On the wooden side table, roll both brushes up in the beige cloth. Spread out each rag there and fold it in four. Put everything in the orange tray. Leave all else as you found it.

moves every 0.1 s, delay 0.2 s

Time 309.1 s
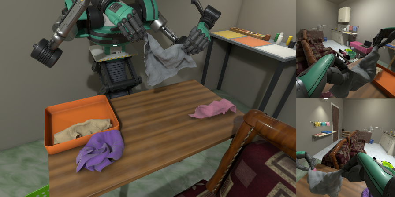C535 R492547413559580511544479413000t513540625i522551626m503550626r488547622l473549609e391573435 L535565431432570477489521597000t515458623i521444626m504443624r487449622l472447609e551594526

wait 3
Lt501496499i500505498m500501500r500498500l500498500
Lt500503500i500500499m500498500r500494500l500494500
Lt500508502i500497500m500497501r500492500l501493500
Lt500509502i500496500m500497501r500492500l500493500
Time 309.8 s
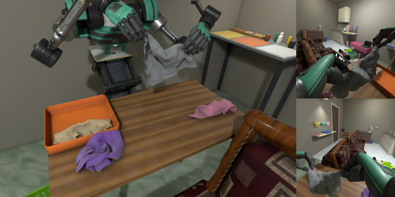C535 R492547413559580511544479413000t513540625i522551626m503550626r488547622l473549609e391573435 L535565431432570477489521597000t515458623i521444626m504443625r487448622l472446609e551594526

Ll500495500
Lt500503500m500499500r500498500
hold
Lt500501500i500499500m500499500r500499500l500499500
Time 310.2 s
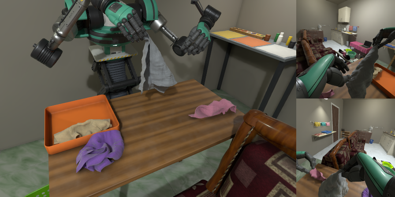C535 R492547413559580511544479413000t513540625i522551626m503550626r488547622l473549609e391573435 L535565431432570477489521597012t515467625i521440625m504440626r487439622l472437609e551594526

Lt500506500i500494500m500494500r500494500l500494500
hold
hold
hold
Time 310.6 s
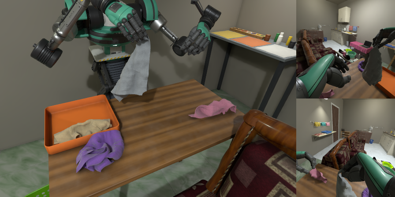C535 R492547413559580511544479413000t513540625i522551626m503550626r488547622l473549609e391573435 L535565431432570477489521597018t515470624i521437625m504437625r487436622l472434609e551594526

hold
Lt500502500i500499500m500498500r500499500l501499500
Lt500506500i500494500m500494500r500494500l501494500
Lm500494500l500494500
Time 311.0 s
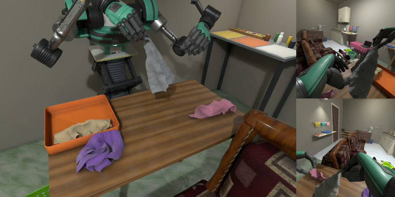C535 R492547413559580511544479413000t513540625i522551626m503550626r488547622l473549609e391573435 L535565431432570477489521597024t515473624i521434625m504434625r487433622l472431609e551594526

hold
hold
hold
hold
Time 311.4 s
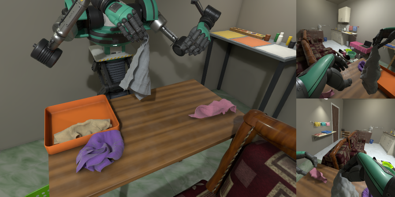C535 R492547413559580511544479413000t513540625i522551626m503550626r488547622l473549609e391573435 L535565431432570477489521597035t515478624i521428625m504428625r487427622l472425609e551594526

hold
hold
R500499500 L501501501500499501500
R500497500500500501500 L507505504501498503500t500502500i500499500m500499500r500499500l500499500
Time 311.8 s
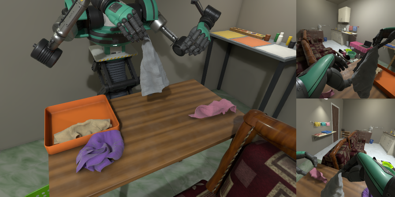C535 R492547413559580511544479413000t513540625i522551626m503550626r488547622l473549609e391573435 L535565431432570477489521597035t515478624i521428625m504428625r487427622l472425609e551594526

R500494501499500502500 L514510508501497506500i500498500m500498500r500498500l500498500
R500492501499500502500 L517515509501496509500t500502500
R501491501498501502500 L515519508501495510500
R501491501499501502500 L507522505500495511500
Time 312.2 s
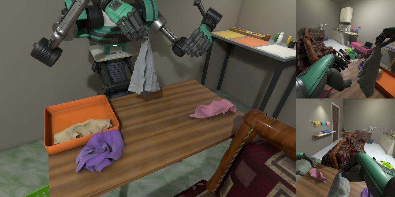C535 R492546413558581510545480413000t513540625i522551626m503550626r488547622l473549609e392572434 L538567433429566476484519597038t515480624i521427625m504426626r487426622l472424609e550596529

R502492502499501503500 L500524502499495511500
R503493502499500502500 L493528500499495512500
R504493503499500502500 L490530499498495513500i500501500m500501500r500501500l500501500
R505493503499500502500 L488531499498495513500
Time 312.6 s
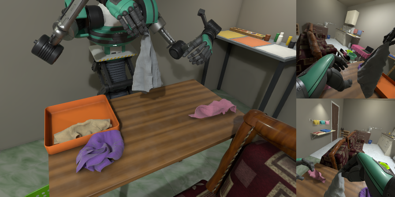C535 R493542413555583508544480413000t513540625i522551626m503550626r488547622l473549609e395568433 L540578434421552469474516595039t515480624i521426625m504426626r487425622l472423609e545605537

R505493503 L486530499497495512500t500499500
R505495503499501501500 L486527498497496510500
R504497502 L487522498498497508500
R502498502 L491512498499498504500
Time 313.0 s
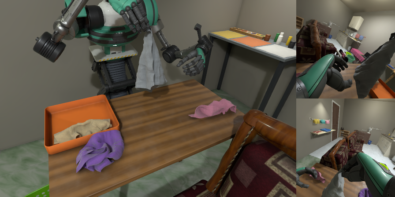C535 R495540414553584507545480413000t513540625i522551626m503550626r488547622l473549609e398565432 L534589434415537462465514593038t515480624i521427625m504427625r487426622l472424609e534615543

R501498501
hold
hold
hold
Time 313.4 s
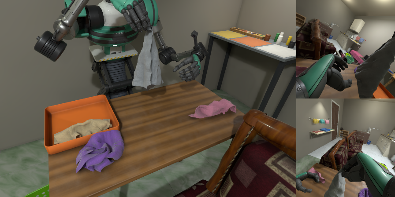C535 R496540415553585507544479413000t513540625i522551626m503550626r488547622l473549609e399565432 L532592433415534460463514592038t515479624i521427625m504427625r487426622l472424609e531617544

hold
hold
hold
hold
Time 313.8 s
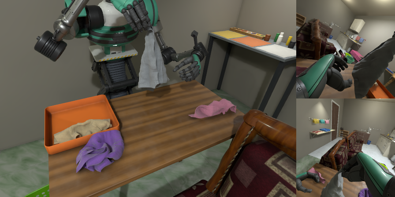C535 R496540415553585507544479413000t513540625i522551626m503550626r488547622l473549609e399565432 L532592433415534460463514592038t515479624i521427625m504427625r487426622l472424609e531617544

hold
L500500500
hold
hold
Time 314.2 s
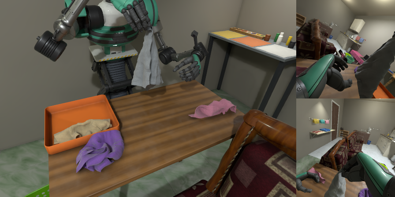C535 R496540415553585507544479413000t513540625i522551626m503550626r488547622l473549609e399565432 L532593433415534460463514592038t515479624i521427625m504427625r487426622l472424609e531616544

hold
hold
hold
hold
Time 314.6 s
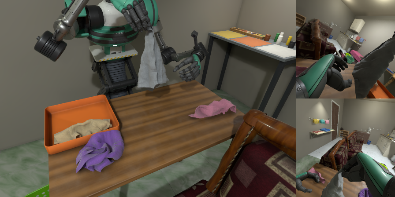C535 R496540415553585507544479413000t513540625i522551626m503550626r488547622l473549609e399565432 L532593433415534460463514592038t515479624i521427625m504427625r487426622l472424609e531616544

hold
hold
hold
L500501501500501501500
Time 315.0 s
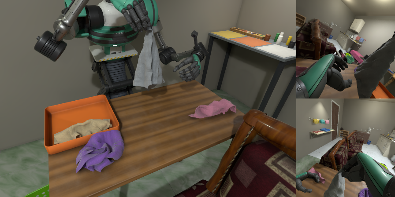C535 R496540415553585507544479413000t513540625i522551626m503550626r488547622l473549609e399565432 L532593433415534460463514592038t515479624i521427625m504427625r487426622l472424609e531616544

L499507501501503503500
L497515500503506505500t500501500
R500500500 L494521500505509507500
L492523501506510509500
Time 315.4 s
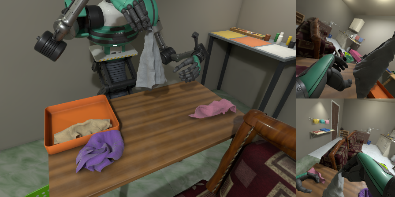C535 R496540415553585507544479413000t513540625i522551626m503550626r488547622l473549609e399565432 L531595433412531464466511593038t515479624i521427625m504427625r487426622l472424609e531617543

L490525501507510509500
L488525501507510509500i500499500m500499500r500499500l500499500
L487524501507510508500
L486522501507509507500
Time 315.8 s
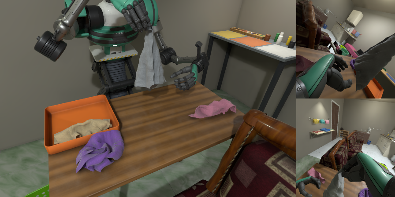C535 R496540415553585507544479413000t513540625i522551626m503550626r488547622l473549609e399565432 L527605434405522480479498598039t515480624i521427625m504427625r487426622l472424609e530616540

L485518501507508506500
L484514501507506505500i500501500m500501500
L481510501506504505500r500501500
L478508501505503504500t500499500l500501500
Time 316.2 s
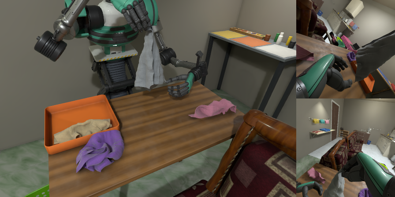C535 R496540415553585507544479413000t513540625i522551626m503550626r488547622l473549609e399565432 L521612435401514493491487599039t515480624i521426625m504426626r487425622l472423609e529616538

L473506501504503503500
L471505500504503503500t500498500i500501500m500501500r500501500l500502500
L470504500504502503500t500496500i500502500m500502500
L470504500504502503500t500498500r500502500
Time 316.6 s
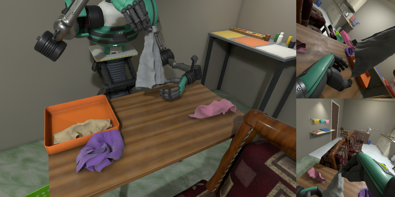C535 R496540415553585507544479413000t513540625i522551626m503550626r488547622l473549609e399565432 L511615435400510498496481598037t515479624i521427625m504427625r487426622l472424609e526618538

L473503500503501502500t500497500i500502500l501501500
L478502500502501501500t500501500i499500500e495503504
L487500500e500501503
hold
